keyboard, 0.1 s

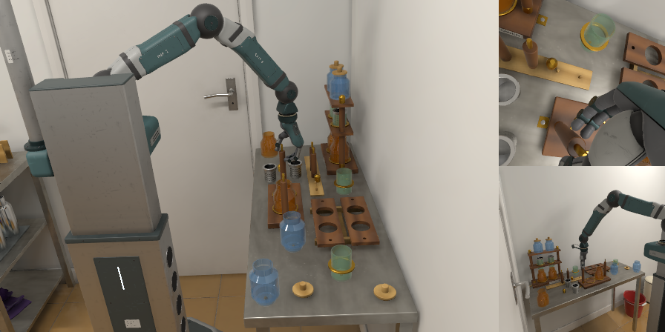R 61 690 1520, -52 80 31, 68 61 -42, 33, tips 15 23 124, 24 71 125, 6 72 125. Base. Camera 847, -4 43 90, 100 9 0

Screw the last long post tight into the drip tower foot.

> w1 q12 x1
